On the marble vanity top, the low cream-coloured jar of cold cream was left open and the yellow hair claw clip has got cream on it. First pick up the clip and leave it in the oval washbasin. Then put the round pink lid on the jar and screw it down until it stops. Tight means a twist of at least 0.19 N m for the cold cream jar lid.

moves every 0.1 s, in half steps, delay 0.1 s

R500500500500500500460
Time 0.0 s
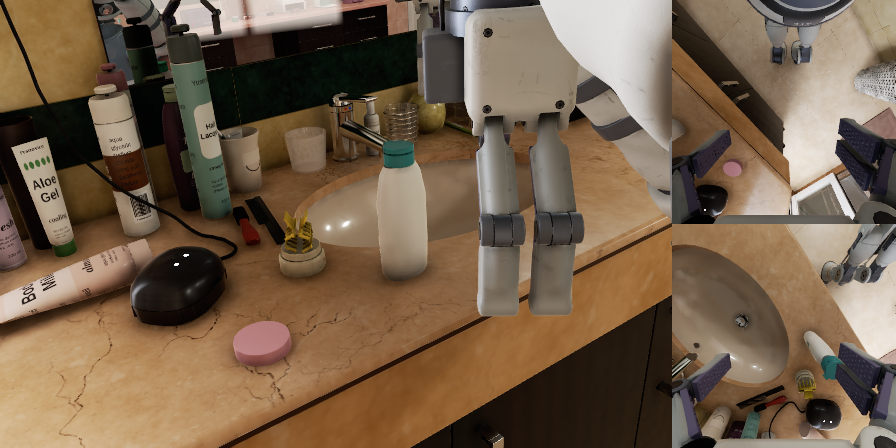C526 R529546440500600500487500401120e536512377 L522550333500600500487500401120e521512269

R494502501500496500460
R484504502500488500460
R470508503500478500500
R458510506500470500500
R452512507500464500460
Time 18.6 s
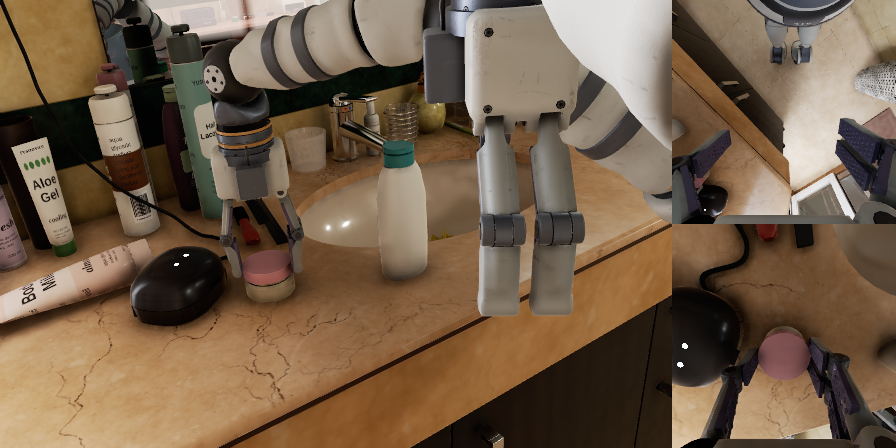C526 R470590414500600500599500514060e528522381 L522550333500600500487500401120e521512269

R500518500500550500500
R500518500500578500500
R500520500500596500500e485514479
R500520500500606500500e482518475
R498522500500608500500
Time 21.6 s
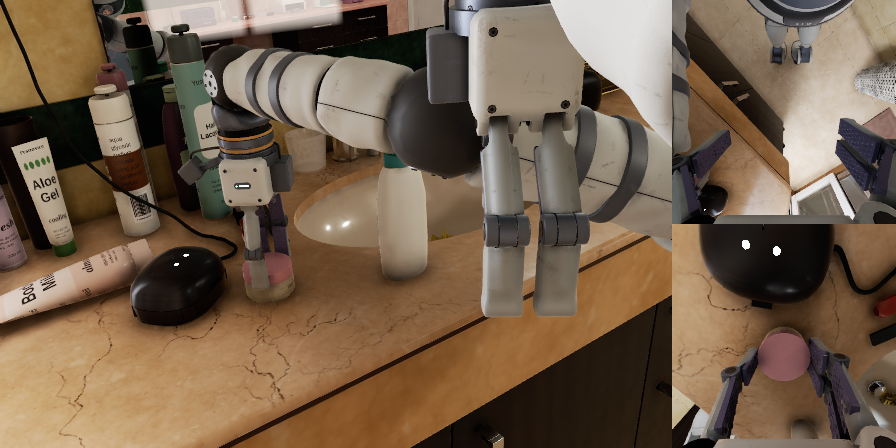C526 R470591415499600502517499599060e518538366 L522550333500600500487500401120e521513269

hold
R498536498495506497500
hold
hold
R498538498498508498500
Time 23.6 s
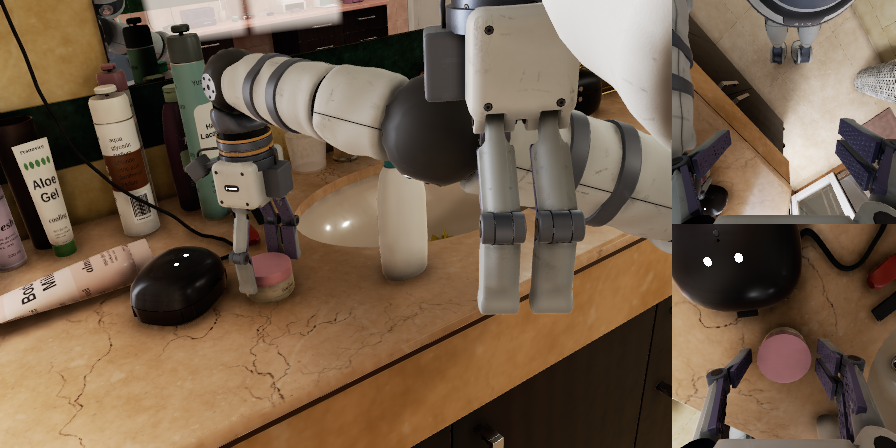C526 R470592414500600500540500592080e517539366 L522549333500600500487500401120e521513269

Re508478508
Re511472512
Re511476512
R500494500
R500486500
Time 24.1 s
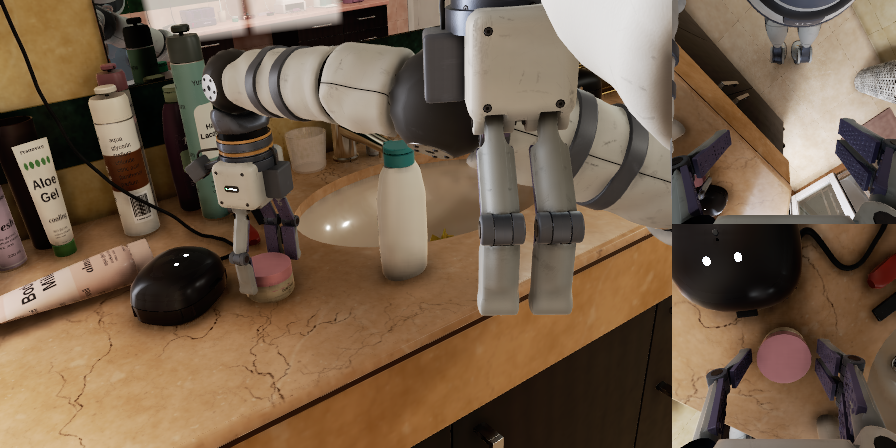C526 R470592414500600500540500592080e519534368 L522550333500600500487500401120e521512269

R502470500
R504454499
R517440494
R530434487
R535440484
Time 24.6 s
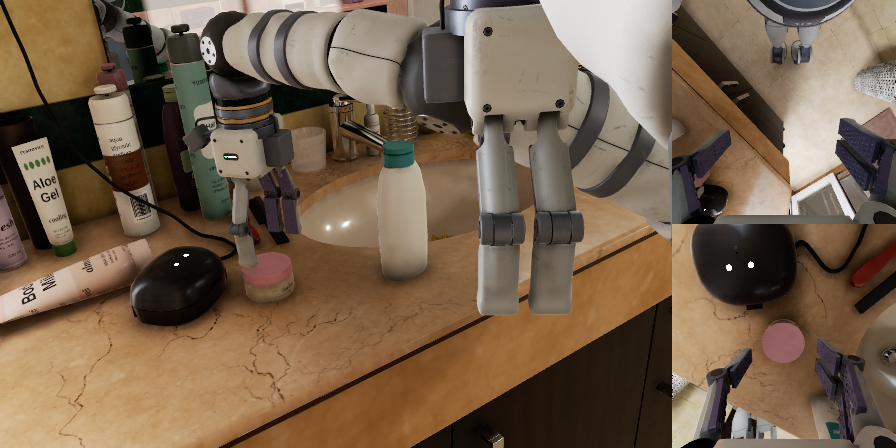C526 R472581414500600500540500592080e522530369 L522550333500600500487500401120e521512269

R536452486
R528470489
R517482494
R507492496
R504498499
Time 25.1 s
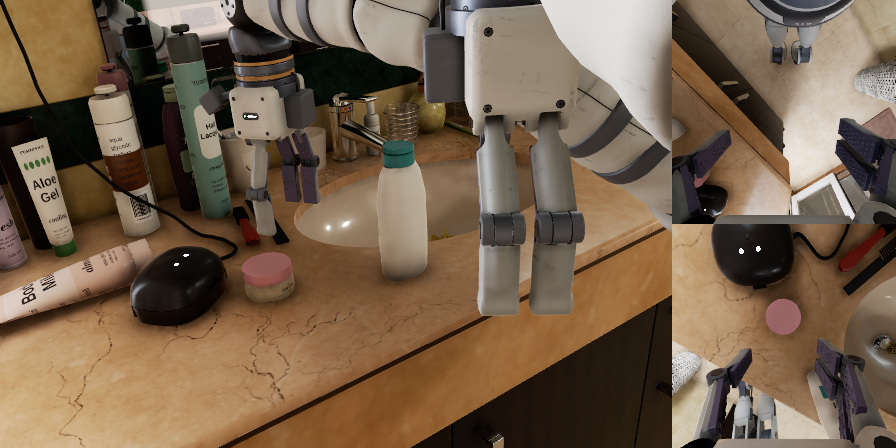C526 R479571411500600500540500592080e526522363 L522550333500600500487500401120e521512269

hold
hold
hold
hold
hold
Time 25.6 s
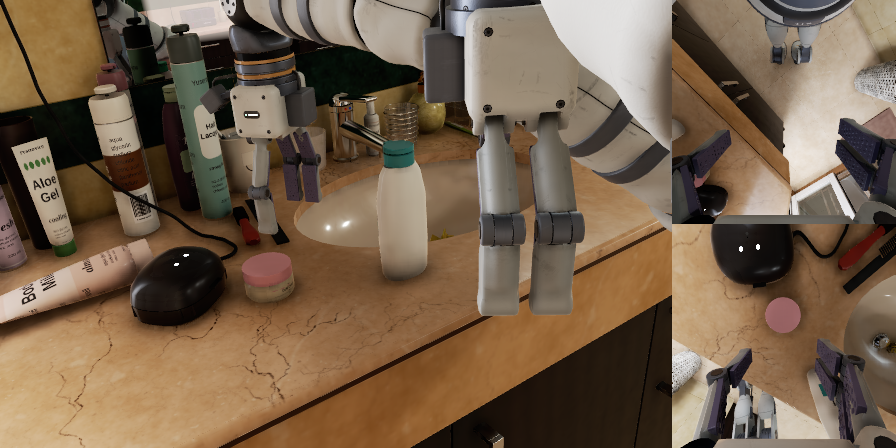C526 R479571411500600500540500592080e527522363 L522550333500600500487500401120e521512269

hold
hold
hold
hold
hold
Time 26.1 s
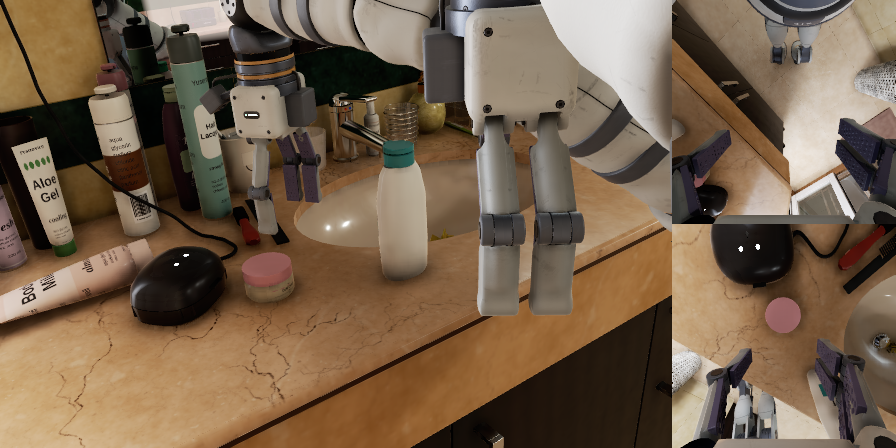C526 R479571411500600500540500592080e527522363 L522550333500600500487500401120e521512269

hold
hold
hold
hold
hold
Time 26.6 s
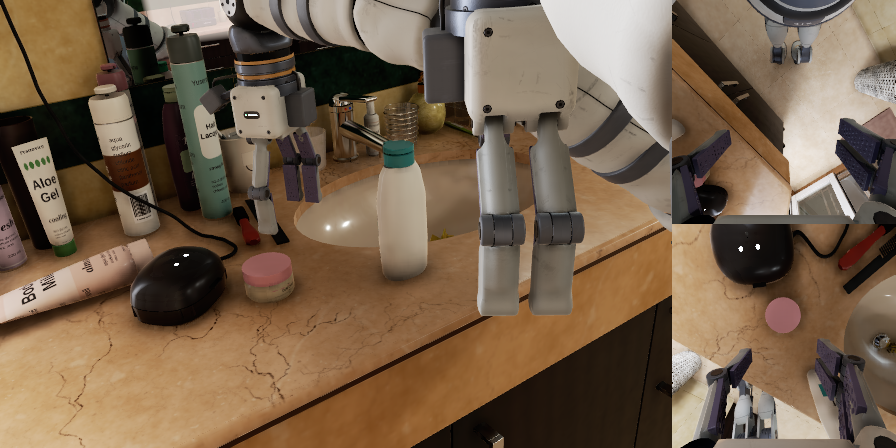C526 R479571411500600500540500592080e527522363 L522550333500600500487500401120e521512269

done
